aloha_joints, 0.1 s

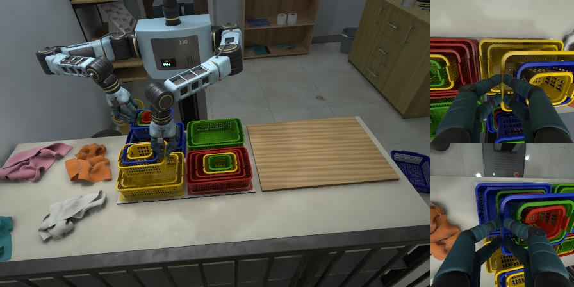R joints 93 73 -84 132 103 -85 -30, 358 -197 187, 0 21 -98, 0 98 21, 0, tips 19 -6 129, 19 7 131, -19 7 131, -19 -6 130. L joints 97 -1 -96 54 -77 85 -37, 547 -49 174, 0 -11 -99, -1 -99 11, 0, tips 19 7 130, 19 -7 130, -19 -7 130, -19 7 130. Torso joints 671. Base. Camera 1191 114 806, -72 2 -70, 7 100 -5
[1.699, -0.010, -1.669, 0.935, -1.344, 1.476, -0.643, 0.00, 0.019, 0.007, 0.130, 0.019, -0.007, 0.130, -0.019, -0.007, 0.130, -0.019, 0.007, 0.130, 1.626, 1.267, -1.466, 2.304, 1.794, -1.492, -0.523, 0.00, 0.019, -0.006, 0.129, 0.019, 0.007, 0.131, -0.019, 0.007, 0.131, -0.019, -0.006, 0.130, 0.671, 0.000, 0.000, 0.000]

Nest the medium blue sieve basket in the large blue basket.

[1.680, -0.005, -1.678, 0.944, -1.353, 1.454, -0.642, 0.00, 0.019, -0.014, 0.118, 0.019, 0.025, 0.108, -0.019, 0.025, 0.108, -0.019, -0.026, 0.105, 1.623, 1.315, -1.462, 2.303, 1.803, -1.497, -0.571, 0.00, 0.019, 0.012, 0.119, 0.019, -0.026, 0.107, -0.019, -0.027, 0.106, -0.019, 0.024, 0.110, 0.671, 0.000, 0.000, 0.000]
